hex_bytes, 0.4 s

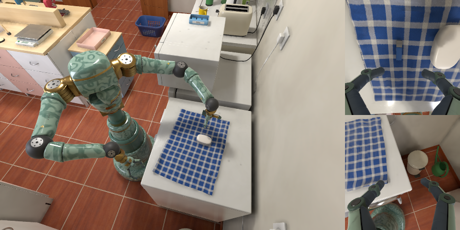R -176 796 227, 56 77 -31, -49 0 -87, 51, tips 0 -31 96, 0 31 97. L 170 867 529, -3 100 1, -38 0 -92, 46, tips 0 29 86, 0 -27 86. Camera 1784, -3 83 56, 100 3 0

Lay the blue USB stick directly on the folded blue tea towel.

80080080080080080063F8008008008008008007958E849780893384E67E800800800800800800
